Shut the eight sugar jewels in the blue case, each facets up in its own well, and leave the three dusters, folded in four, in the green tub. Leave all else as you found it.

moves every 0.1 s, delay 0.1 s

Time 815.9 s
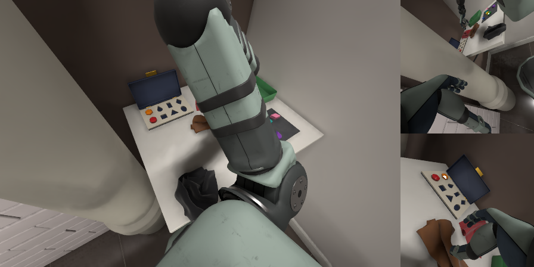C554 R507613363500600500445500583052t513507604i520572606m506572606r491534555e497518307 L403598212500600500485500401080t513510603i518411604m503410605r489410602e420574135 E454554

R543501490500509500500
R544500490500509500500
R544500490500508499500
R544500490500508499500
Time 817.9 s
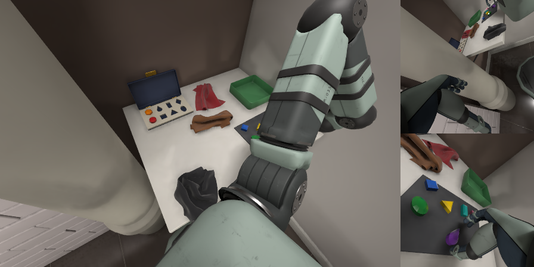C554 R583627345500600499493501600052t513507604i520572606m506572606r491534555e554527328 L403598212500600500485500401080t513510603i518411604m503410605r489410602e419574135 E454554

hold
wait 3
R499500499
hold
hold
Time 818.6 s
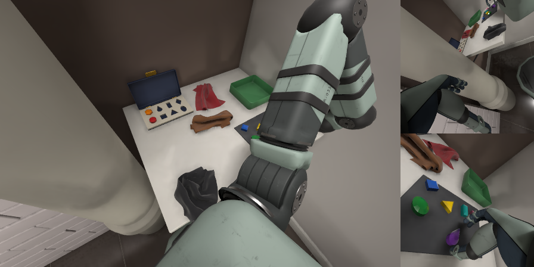C554 R583627345500600499493501600052t513507604i520572606m506572606r491534555e554527328 L403598212500600500485500401080t513510603i518411604m503410605r489410602e419574135 E454554

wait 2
R501502500
R501503500
R501503500
R501503500
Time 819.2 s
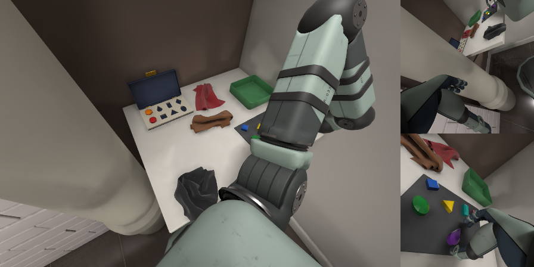C554 R583628345500600499493501600052t513507604i520572606m506572606r491534555e555528328 L403598212500600500485500401080t513510603i518411604m503410605r489410602e419574135 E454554

R501503500500499500500
R501503499
R500504499
R500505499
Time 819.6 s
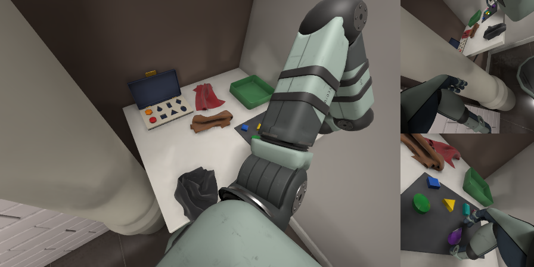C554 R583629345500600499492501600052t513507604i520572606m506572606r491534555e556529328 L403598212500600500485500401080t513510603i518411604m503410605r489410602e419574135 E454554

R500505500
R500505500
R501505499
R501505499
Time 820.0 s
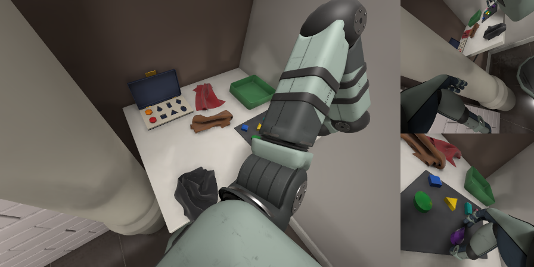C554 R583632345500600499492501600052t513507604i520572606m506572606r491534555e557530329 L403598212500600500485500401080t513510603i518411604m503410605r489410602e419574135 E454554

hold
R500502500
hold
R501502499
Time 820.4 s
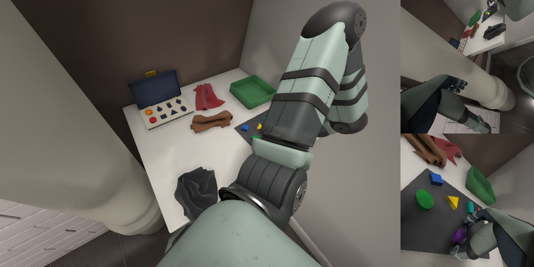C554 R583633345500600499492501600052t513507604i520572606m506572606r491534555e558531329 L403598212500600500485500401080t513510603i518411604m503410605r489410602e419574135 E454554

hold
R500501499
R500501500
R500502500
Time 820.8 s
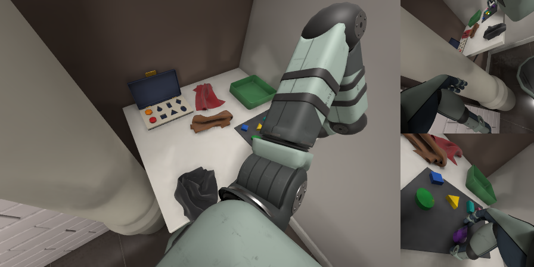C554 R583634345500600499492501600052t513507604i520572606m506572606r491534555e559532329 L403598212500600500485500401080t513510603i518411604m503410605r489410602e419574135 E454554

R500502499
R500500499
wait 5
R500499499t500503500m500498500
R500498499t500506500i500496500m500495500
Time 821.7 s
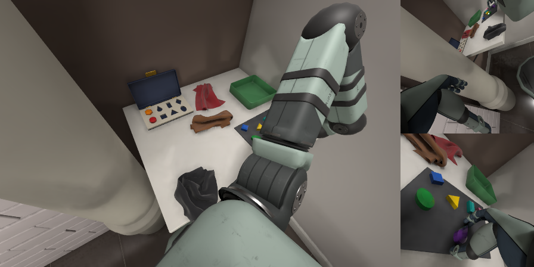C554 R583634345500600499493501600052t513507604i520572606m505572605r491534555e559532329 L403598212500600500485500401080t513510603i518411604m503410605r489410602e419574135 E454554

R500497499m500495500
R500497498t500505500i500496500m500495500
Rt500504500i500496500m500495500
Rt500504500i500495500m500495500
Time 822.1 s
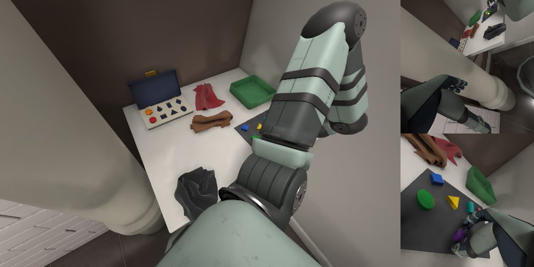C554 R583633345500600499492501600042t513513604i520568606m505567605r491534555e558531329 L403598212500600500485500401080t513510603i518411604m503410605r489410602e419574135 E454554

Rt500504500i500494500m500495500
Rt500504500i500494500m500495500
Rt500504500i500494500m500495500
Rt500499500i500493500m500495500
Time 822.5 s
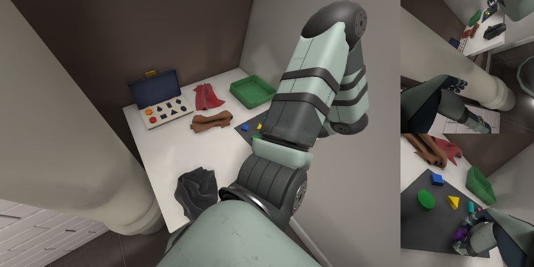C554 R583633345500600499492501600031t513517604i520562606m505560605r491534555e558531329 L403598212500600500485500401080t513510603i518411604m503410605r489410602e419574135 E454554

Ri500493500m500494500
Ri499492500m500494500
Ri499492499m500494499
Ri499491499m500493499
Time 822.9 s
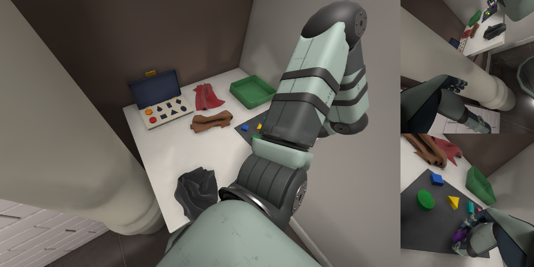C554 R583633345500600499492501600029t513514605i520555606m505555606r491534555e558531329 L403598212500600500485500401080t513510603i518411604m503410605r489410602e419574135 E454554

Ri500491499m500493499
Rt500503500i500491499m500494499
Ri499491499m500493499
Rm500493499
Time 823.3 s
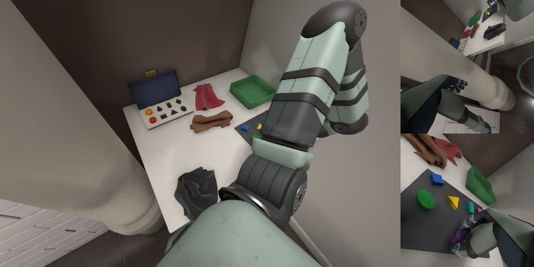C554 R583633345500600499492501600026t512511605i521549607m505550606r491534555e558531329 L403598212500600500485500401080t513510603i518411604m503410605r489410602e419574135 E454554

Rm500493499
Rt501508499i498494498m500497498
Rt501511499i498493498m500497497r500500499
Rr500500498e505497495
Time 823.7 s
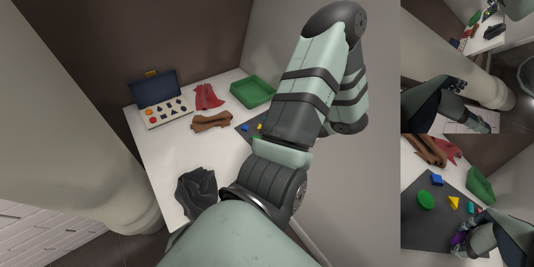C554 R583633345500600499492501600026t512508605i521546607m506548607r491534555e558531329 L403598212500600500485500401080t513510603i518411604m503410605r489410602e419574135 E454554

Rr500500497e508492489
Re508492488
R500498500
R500495500r500501499
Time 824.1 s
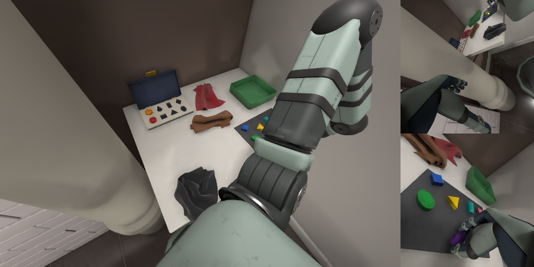C554 R583633345500600499493501600025t512509605i521545607m506548606r491534552e561528326 L403598212500600500485500401080t513510603i518411604m503410605r489410602e419574135 E454554

R499491500
R498487501e493489493
R494483502e488486492
R488479503501499501500e480484493
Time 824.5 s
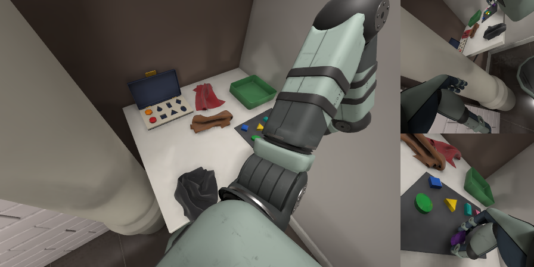C554 R582629345500600499492501600025t512509605i521545607m506549606r491535551e559525324 L403598212500600500485500401080t513510603i518411604m503410605r489410602e419574135 E454554

R482477504501498501500
R477477506500497500500
R472479508500497500500
R466482510500497501500
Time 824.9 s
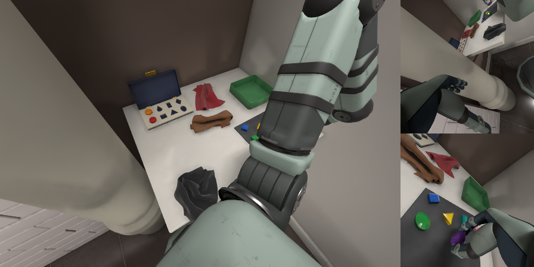C554 R575620347500600500490500599025t512509605i521545607m506549606r491535551e547518321 L403598212500600500485500401080t513510603i518411604m503410605r489410602e419574135 E454554

R462485511500496500500
R461488512500496500500
R459492512500496501500
R458496512500495501500
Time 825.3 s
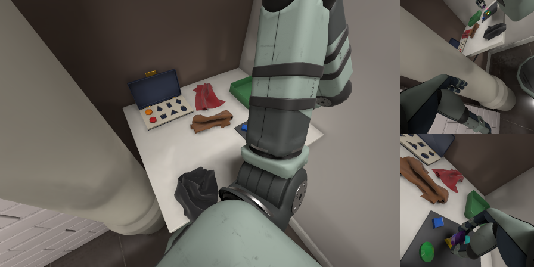C554 R558613352500600500485500599025t512509605i521545607m506549606r491535551e529514317 L403598212500600500485500401080t513510603i518411604m503410605r489410602e419574135 E454554

R458498512500495500500e457506495
R456499513500495500500e454509494
R456500513500495500500
R456500513500496501500
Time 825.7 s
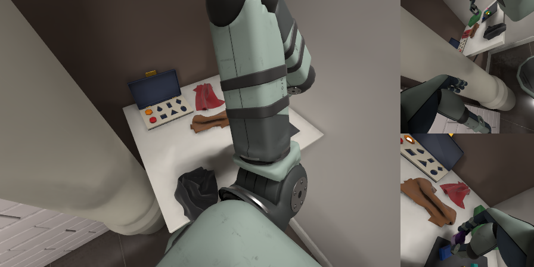C554 R539612358500600500477500597025t512509605i521545606m506549606r491535551e510516315 L403598212500600500485500401080t513510603i518411604m503410605r489410602e419574135 E454554

R457499513500496501500
R457499514501495500500
R457500513501495500500
R457500513500495501500e470516485
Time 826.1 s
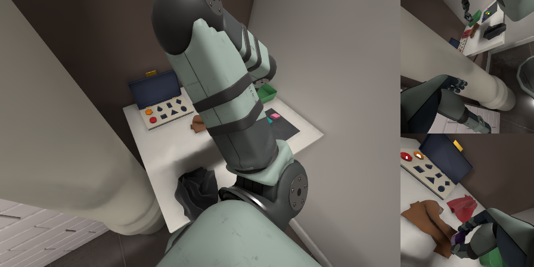C554 R519612364500600500471500596025t512509605i521545606m506549606r491535551e494521308 L403598212500600500485500401080t513510603i518411604m503410605r489410602e420574135 E454554

R457500514500495501500e477512486
R456500514500495500500e490501485
R457499513500495500500e501492488
R457499513500496501500e506491494
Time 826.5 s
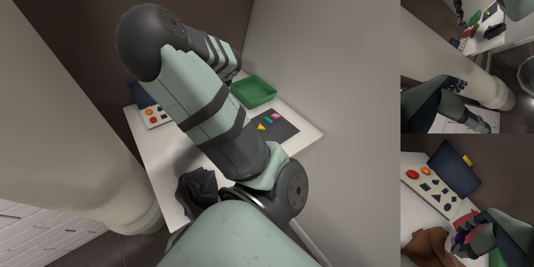C554 R499612370500600500464500593025t512509605i521545606m506549606r491535551e485525302 L403598212500600500485500401080t513510603i518411604m503410605r489410602e420574135 E454554

R457500514500496501500e508492499
R457500514501495500500e509494505
R458501513501495500500e505499508
R459503513500496500500e498506509
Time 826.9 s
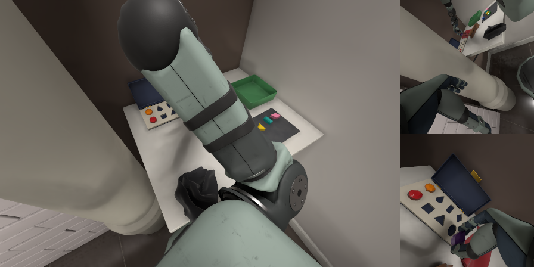C554 R479612376500600500457500591025t512509605i521545606m506549606r491535551e488522301 L403598212500600500485500401080t513510603i518411604m503410605r489410602e420574135 E454554

R461507512500496500500e497510512
R463509511500496500500e496512514
R467511511501496501500
R471513510501496501500
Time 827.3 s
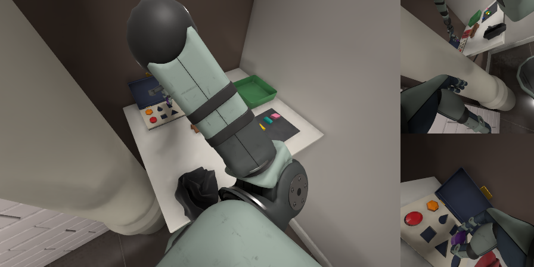C554 R461615382500600500452500588025t512509605i521545606m506549606r491535551e487525306 L403598212500600500485500401080t513510603i518411604m503410605r489410602e420574135 E454554

R476515508
R482516506500498500500
R487516503
R493514502
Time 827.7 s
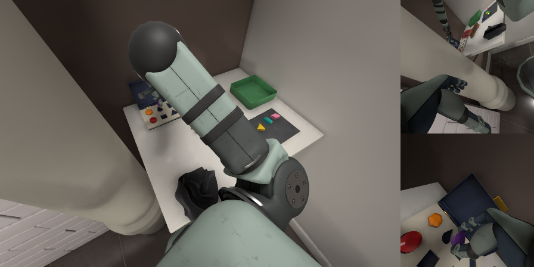C554 R450621385500600500448500586025t512509605i521545606m506549606r491535551e484533311 L403598212500600500485500401080t513510603i518411604m503410605r489410602e420574135 E454554

R498511501
R500508500
R501506500
hold
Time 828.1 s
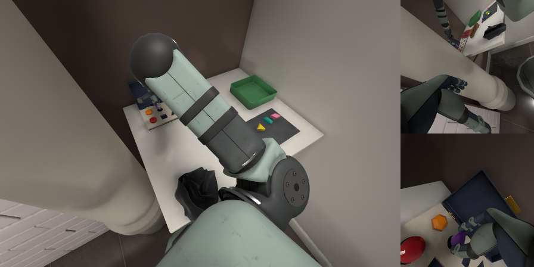C554 R447627386500600500448500585025t512509605i521545606m506549606r491535551e482537313 L403598211500600500485500401080t513510603i518411604m503410605r489410602e420574135 E454554

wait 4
R502499500
hold
hold
hold
R502501501
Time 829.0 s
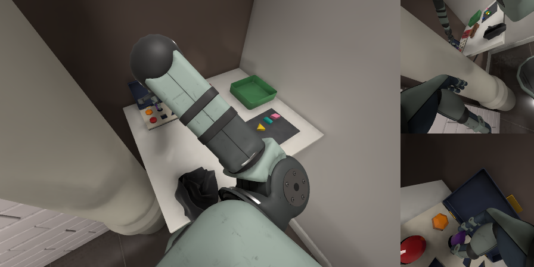C554 R448627386500600500448500585025t512509605i521545606m506549606r491535551e482537313 L403598212500600500485500401080t513510603i518411604m503410605r489410602e420574135 E454554

R502503501
R503504501500501500500
R503504502
R502504502500501500500
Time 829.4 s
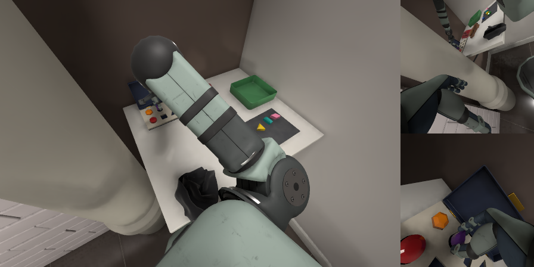C554 R448629386500600500448500586025t512509605i521545606m506549606r491535551e482538313 L403598212500600500485500401080t513510603i518411604m503410605r489410602e420574135 E454554

R502504501500501500500
hold
R502500500
hold
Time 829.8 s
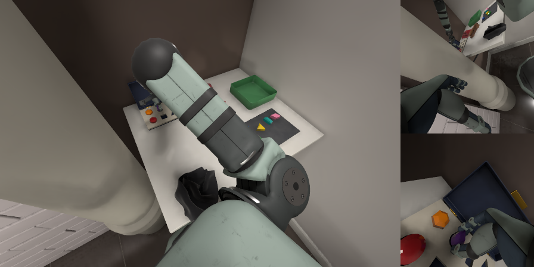C554 R448630387500600500449500586025t512509605i521545606m506549606r491535551e482539314 L403598212500600500485500401080t513510603i518411604m503410605r489410602e420574135 E454554

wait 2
R501500500500501500500
R501501500
R501502500
hold
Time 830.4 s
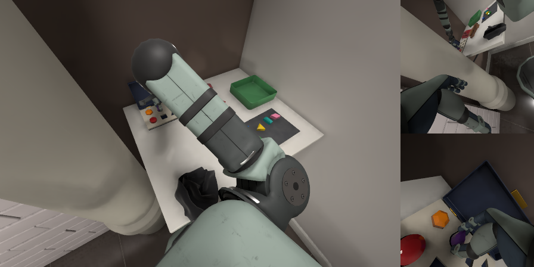C554 R448631387500600500450500587025t512509605i521545606m506549606r491535551e481539314 L403598212500600500485500401080t513510603i518411604m503410605r489410602e420574135 E454554

R501501500
hold
R501501500
hold
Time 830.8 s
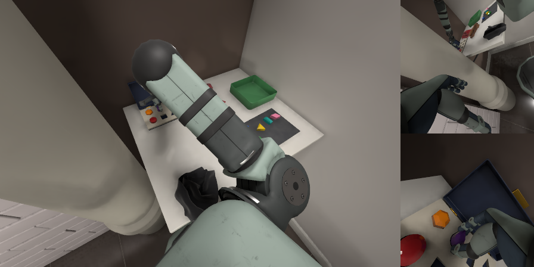C554 R448631387500600500450500587025t512509605i521545606m506549606r491535551e481540314 L403598211500600500485500401080t513510603i518411604m503410605r489410602e420574135 E454554

R502501500
hold
hold
R501500500
R501501500
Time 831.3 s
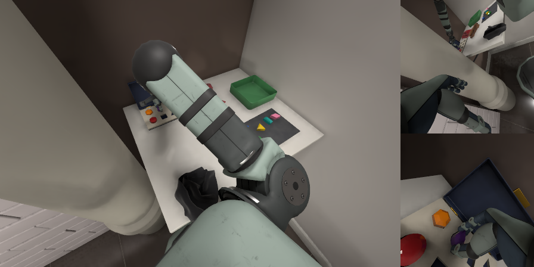C554 R448632387500600500450500587025t512509605i521545606m506549606r491535551e481540314 L403598211500600500485500401080t513510603i518411604m503410605r489410602e420574135 E454554

hold
R501501499
R501500500
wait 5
Rt499496500i500501501m500501500
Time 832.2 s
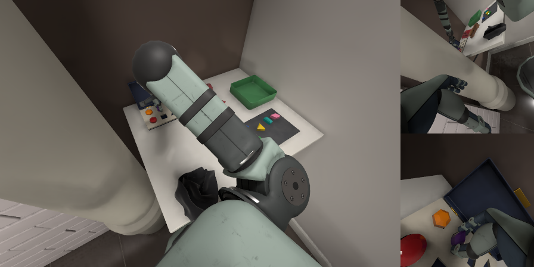C554 R448632387500600500450500587025t512509605i521545606m506548606r491535551e481541315 L403598212500600500485500401080t513510603i518411604m503410605r489410602e420574135 E454554

hold
Rt499496500
Rt500496499m500501500
Rt500498500
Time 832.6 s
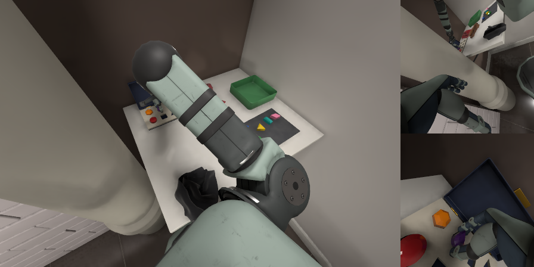C554 R448632387500600500450500587030t511505605i521545606m506549606r491535551e481541315 L403598212500600500485500401080t513510603i518411604m503410605r489410602e420574135 E454554

Rt500501500
Rm500501500
hold
hold
Rm500501500
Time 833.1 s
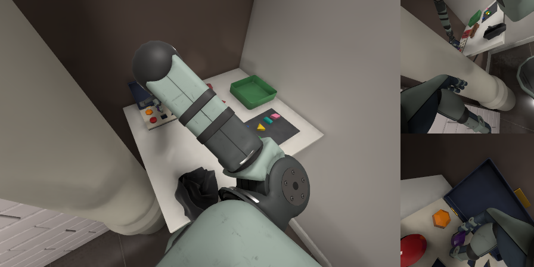C554 R448632387500600500450500587030t511505604i521545606m505550605r491535551e481540315 L403598212500600500485500401080t513510603i518411604m503410605r489410602e420574135 E454554

hold
hold
R502497499m500501500
R502493499
R501489500
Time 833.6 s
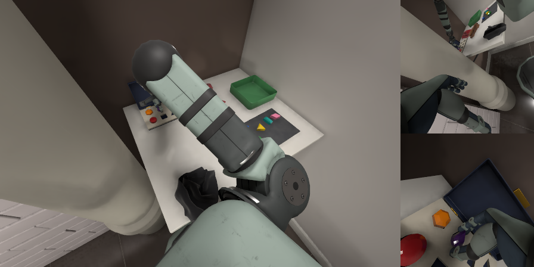C554 R448631387500600500450500587031t511505604i521545607m505551605r491535551e481540314 L403598212500600500485500401080t513510603i518411604m503410605r489410602e420574135 E454554

R501487500m500501500
R501486500
R502487500t500501500
R502490500m500501500
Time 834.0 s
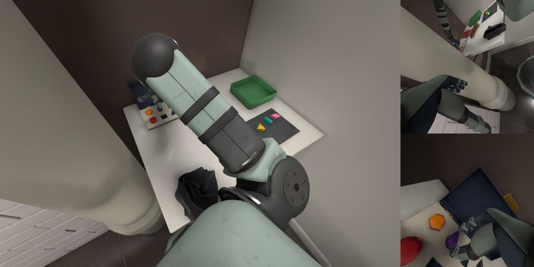C554 R448626387500600500450500587031t511505604i521545606m505552605r491535551e482537313 L403598212500600500485500401080t513510603i518411604m503410605r489410602e420574135 E454554

R501492500
Rt500501500
Rm499501500
hold
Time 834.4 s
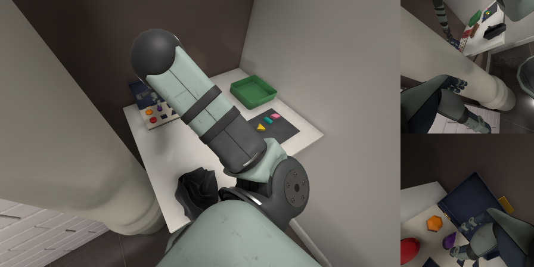C554 R448623387500600500450500587031t511506604i521545606m505553605r491535551e483535312 L403598212500600500485500401080t513510603i518411604m503410605r489410602e420574135 E454554

Rt500501500
R503499500t502513500i500507501m501506500r500499504
R507496499t502510500i500516500m501509500
R513493498t501503500i500518500m501511500
R520489497t500494500i499518498m500511500
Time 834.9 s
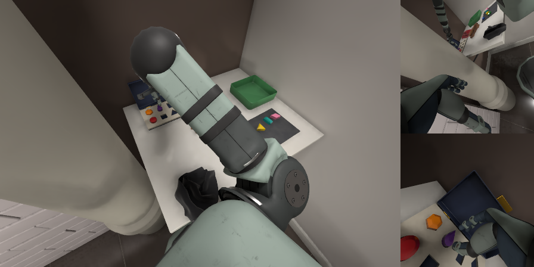C554 R450622387500600500450500587029t512515605i520554608m505560605r492534555e483534312 L403598211500600500485500401080t513510603i518411604m503410605r489410602e420574135 E454554

R525486496500499501500t500492500i499515498m500510500
R532484495t500494500
R539484494500499500500
R541486493
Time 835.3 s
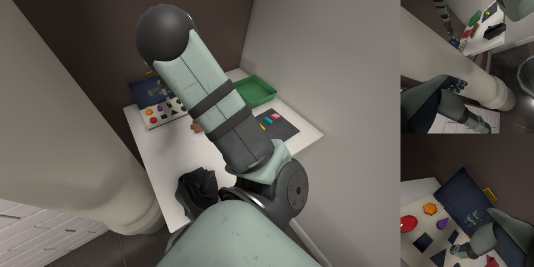C554 R462616385499600501449499586051t512508605i519571605m505572605r492534555e488528310 L403598212500600500485500401080t513510603i518411604m503410605r489410602e420574135 E454554

R543490493499499500500
R544494493499498500500
R544497492
R545499492500499500500
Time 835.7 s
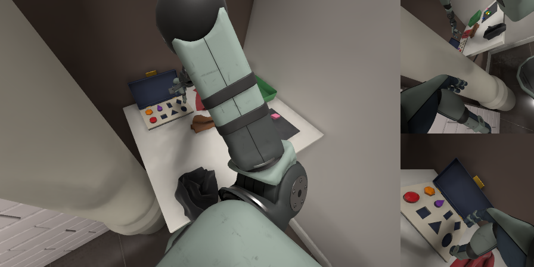C554 R481613382500600500447500585053t512507605i519572605m505572605r491534555e497520310 L403598212500600500485500401080t513510603i518411604m503410605r489410602e420574135 E454554

R545500493500499500500e521493507
R545500493500498500500e522494508
R545500492
R545500492500499500500
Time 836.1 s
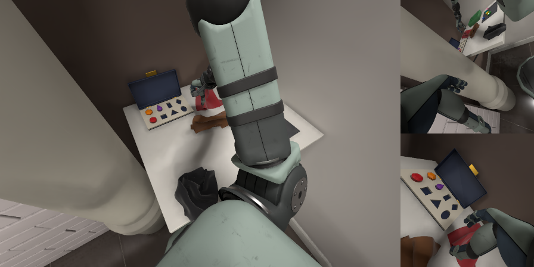C554 R500613378500600500445500584053t512507605i519572605m505572605r491534555e507516312 L403598212500600500485500401080t513510603i518411604m503410605r489410602e420574135 E454554

R544501492500499500500
R545501492500499500500
R545500493500498500500
R544500493
